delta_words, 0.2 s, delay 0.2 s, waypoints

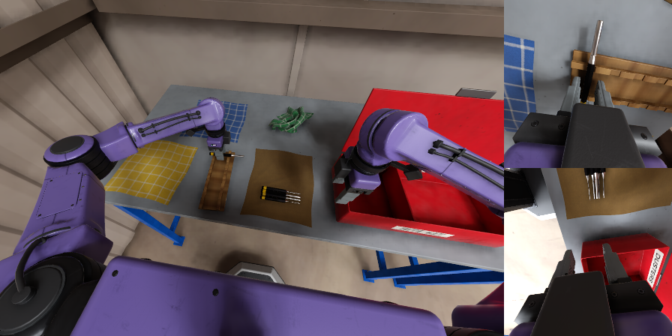R 237 430 220, 0 100 0, 13 0 99, 50. L -125 570 453, 0 100 0, -10 0 -99, 28. Base. Head 9 56. Camera 601, 0 83 56, 100 0 0

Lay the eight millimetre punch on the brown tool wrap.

R tipaway 0 L right 0 tipaway 0 close 18 B500500499 E500499
